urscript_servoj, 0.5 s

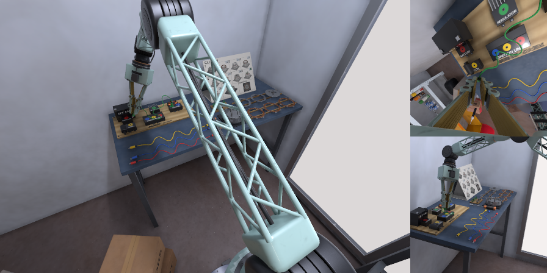R joints 0 59 58 25 74 26, 996 145 157, -15 41 -90, -59 -77 -25, 11. Torso joints 149. Base. Camera 54 172 744, 65 -33 -68, -45 -89 0
servoj([-0.0064, 1.0253, 1.0202, 0.4420, 1.2888, 0.4515])
rq_move(239)
set_torso([0.149])
set_base([0.000, 0.000, 0.0000])

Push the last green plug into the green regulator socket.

servoj([-0.0242, 0.9452, 1.0994, 0.2400, 1.0344, 0.2898])
rq_move(255)
set_base([0.000, 0.000, 0.0002])
